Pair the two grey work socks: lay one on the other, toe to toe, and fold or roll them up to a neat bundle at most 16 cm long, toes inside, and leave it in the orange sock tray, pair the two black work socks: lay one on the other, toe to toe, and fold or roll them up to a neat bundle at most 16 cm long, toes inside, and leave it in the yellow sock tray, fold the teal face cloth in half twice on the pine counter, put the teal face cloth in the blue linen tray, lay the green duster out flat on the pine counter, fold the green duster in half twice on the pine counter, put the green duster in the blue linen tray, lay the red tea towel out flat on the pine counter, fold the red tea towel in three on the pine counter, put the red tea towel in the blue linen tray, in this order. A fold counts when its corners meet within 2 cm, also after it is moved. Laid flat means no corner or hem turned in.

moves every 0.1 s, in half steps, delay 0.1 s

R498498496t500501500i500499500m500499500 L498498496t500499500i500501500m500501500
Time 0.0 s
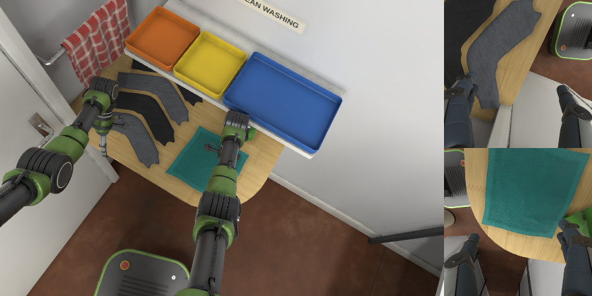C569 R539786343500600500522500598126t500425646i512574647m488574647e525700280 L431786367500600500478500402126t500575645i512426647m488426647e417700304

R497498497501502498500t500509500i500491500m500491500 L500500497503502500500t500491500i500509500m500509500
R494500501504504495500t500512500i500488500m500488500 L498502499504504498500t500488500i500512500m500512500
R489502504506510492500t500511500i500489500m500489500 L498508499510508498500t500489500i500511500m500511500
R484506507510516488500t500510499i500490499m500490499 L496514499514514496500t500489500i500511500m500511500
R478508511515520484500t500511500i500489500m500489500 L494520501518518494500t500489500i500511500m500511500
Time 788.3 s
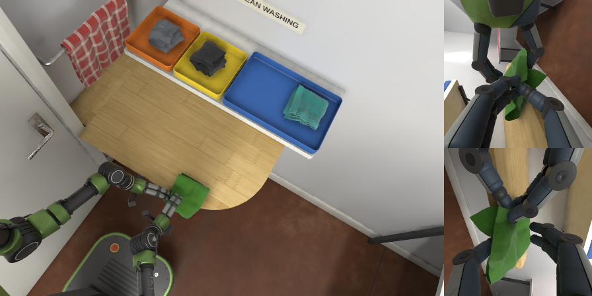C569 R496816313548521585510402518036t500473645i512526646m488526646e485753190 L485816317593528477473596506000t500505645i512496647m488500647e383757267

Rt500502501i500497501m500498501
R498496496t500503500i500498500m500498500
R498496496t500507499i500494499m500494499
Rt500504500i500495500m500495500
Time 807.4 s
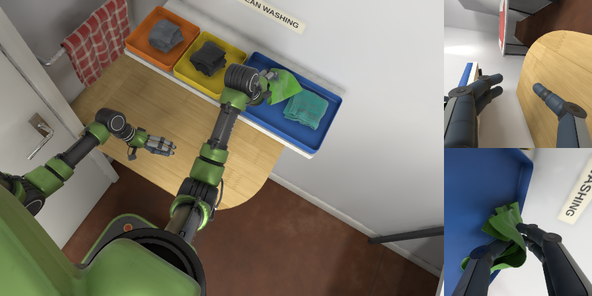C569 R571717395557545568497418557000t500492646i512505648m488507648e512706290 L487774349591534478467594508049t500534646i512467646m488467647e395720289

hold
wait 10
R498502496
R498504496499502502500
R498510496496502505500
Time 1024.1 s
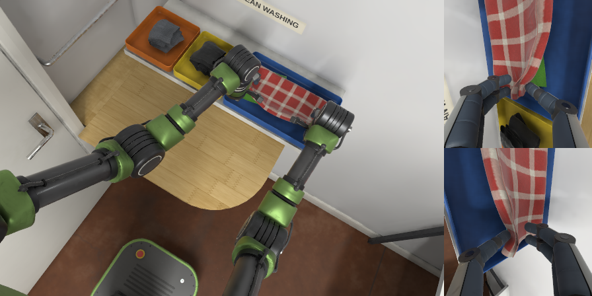C569 R605721360527572564529431566024t500479645i512520647m488520647e551692265 L553721391543574552453568443024t500521646i512480646m488480647e474683313

R485488480505500497500t500496500i500505500m500505500 L486488479505500497500t500505500i500495500m500495500
R485486477507500498500t500497500i500504500m500504500 L486488479505500497500
R485486477507500498500t500495500i500505500m500505500 L485488477505500497500t500505500i500495500m500495500
R485486477507500498500 L486486476507500495500t500503500
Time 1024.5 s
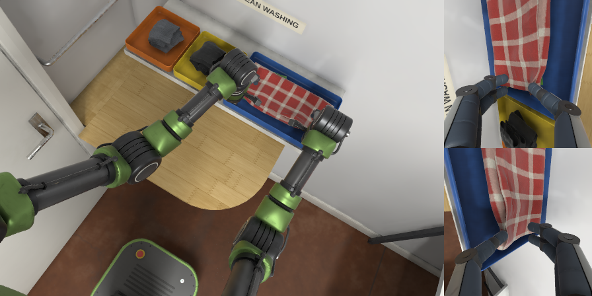C569 R603719357528570566528428564035t500473646i512525647m488526647e549696262 L551719388545571554455570445035t500527646i512475646m488475647e472688310

R485484477507500498500t500495500i500505500m500505500 L486486476507500495500t500505500i500495500m500495500
R485484475508500496500 L486484476507500495500t500503500
R486480476509500495500t500495500i500505500m500505500 L485482477508500494500t500505500i500495500m500495500
R485478477509500495500 L485478477509500492500t500503500
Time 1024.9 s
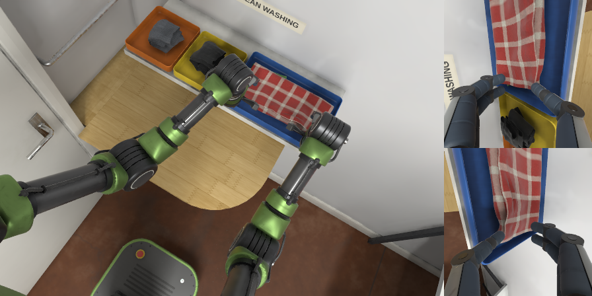C569 R601717354529566569527425561045t500468646i512530647m488530647e547700258 L549717384547568557457573448045t500531646i512470647m488470647e469693307

R486474479511500493500t500495500i500505500m500505500 L485476477509500492500t500505500i500495500m500495500
R487474481512500494500 L488472480509500492500
R490474484511500496500t500495500i500505500m500505500 L490474484509500492500t500505500i500495500m500494500
R492478488510500498500 L492476488508500494500i500496500
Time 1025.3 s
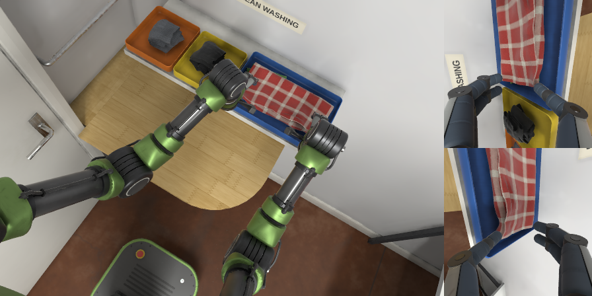C569 R599713351531561573524421556055t500463646i512535647m488535647e545703254 L548713381549563560460578452054t500536646i512465647m488465647e467697303

R494484492507500498500 L494484492507500495500
hold
Lt500501500
hold
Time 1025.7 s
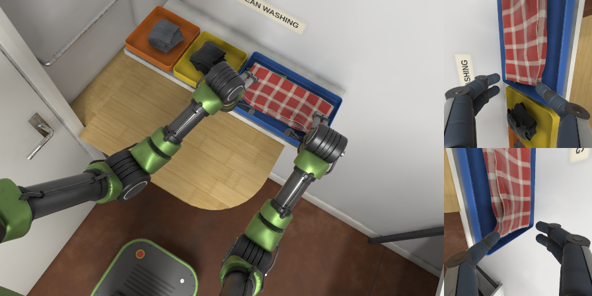C569 R599711350532559575524419554059t500461646i512537647m488537647e544704253 L547711381551560562461580454060t500539646i512462646m488462647e466698302

hold
Rt500497500i500503500m500503500 Lt500503500i500497500m500497500
R498496499t500496500i500504500m500504500 L498496499t500504500i500496500m500496500
R498492499t500495500i500505500m500505500 L498494499t500505500i500495500m500495500
R500490500501500498500i500504500m500504500 L498490499501500498500i500496500
R500488500t500496500i500505500m500505500 L498488499t500505500i500495500m500496500
